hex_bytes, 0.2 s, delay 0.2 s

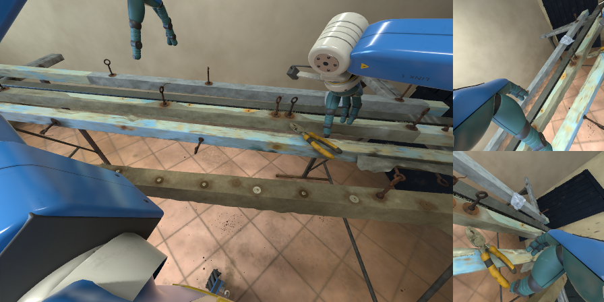R 293 287 372, 13 97 -20, 82 0 57, 69, tips 15 5 125, 21 89 126, 4 91 125. L -167 129 467, 0 100 0, -48 0 -88, 96, tips 15 12 123, 21 -106 124, 4 -106 125. Camera 1509, 0 72 69, 100 0 0

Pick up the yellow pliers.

81180984E8008007FF3F97FE7FD7F38008008008008008008038027FF8008007FF000800800800800800800800800800
